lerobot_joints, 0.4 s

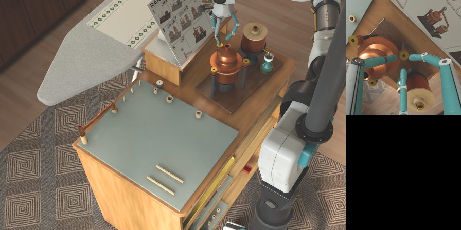R joints 92 70 -107 92 90 -75 102, 538 -521 228, -1 0 -100, 18 -98 0, 33, tips 0 -23 200, 20 11 199, -19 12 199. Torso joints 528. Base. Camera -146 678 1615, 37 -45 -81, -81 -58 -4
{"j1.pos": 92.1, "j2.pos": 69.8, "j3.pos": -106.9, "j4.pos": 92.0, "j5.pos": 90.2, "j6.pos": -75.4, "j7.pos": 101.9, "grip.pos": 19, "thumb_x.pos": 0.0, "thumb_y.pos": -23.1, "thumb_z.pos": 199.5, "index_x.pos": 19.7, "index_y.pos": 10.9, "index_z.pos": 199.4, "middle_x.pos": -19.2, "middle_y.pos": 11.9, "middle_z.pos": 199.4, "t1.pos": 528.2, "forward.pos": 0.0, "left.pos": 0.0, "turn_left.pos": 0.0}

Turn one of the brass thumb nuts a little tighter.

{"j1.pos": 94.9, "j2.pos": 67.9, "j3.pos": -114.5, "j4.pos": 90.9, "j5.pos": 91.3, "j6.pos": -70.0, "j7.pos": 101.4, "grip.pos": 19, "thumb_x.pos": 0.0, "thumb_y.pos": -23.2, "thumb_z.pos": 199.5, "index_x.pos": 19.8, "index_y.pos": 10.3, "index_z.pos": 199.3, "middle_x.pos": -19.3, "middle_y.pos": 11.9, "middle_z.pos": 199.3, "t1.pos": 527.4, "forward.pos": 0.2, "left.pos": -0.3, "turn_left.pos": 0.0}
